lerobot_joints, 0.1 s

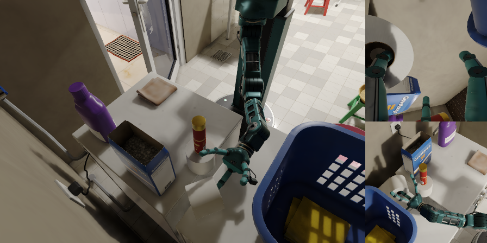R joints -32 71 33 -49 -46 52, 827 300 148, 91 -6 40, -40 -1 92, 148, tips 0 -85 152, 73 42 152, -73 42 152. Torso joints 381. Camera 1070 430 782, -43 -44 -79, -63 77 -9
{"j1.pos": -31.7, "j2.pos": 71.4, "j3.pos": 32.8, "j4.pos": -49.3, "j5.pos": -45.7, "j6.pos": 51.9, "grip.pos": 100, "thumb_x.pos": 0.0, "thumb_y.pos": -84.7, "thumb_z.pos": 152.2, "index_x.pos": 73.2, "index_y.pos": 42.2, "index_z.pos": 152.1, "middle_x.pos": -73.1, "middle_y.pos": 42.2, "middle_z.pos": 152.4, "t1.pos": 381.4}

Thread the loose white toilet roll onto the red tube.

{"j1.pos": -32.6, "j2.pos": 69.0, "j3.pos": 38.5, "j4.pos": -47.8, "j5.pos": -49.0, "j6.pos": 47.6, "grip.pos": 100, "thumb_x.pos": 0.0, "thumb_y.pos": -83.6, "thumb_z.pos": 152.9, "index_x.pos": 72.8, "index_y.pos": 42.3, "index_z.pos": 152.3, "middle_x.pos": -72.8, "middle_y.pos": 42.2, "middle_z.pos": 152.5, "t1.pos": 381.4}
